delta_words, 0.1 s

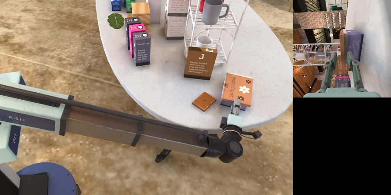R 381 765 646, 33 0 94, 0 100 0, 30. Base. Camera 834, 1 74 67, 100 -1 0

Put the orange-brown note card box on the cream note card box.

R left 1 up 19 near 3 tipaway 0 B500500500
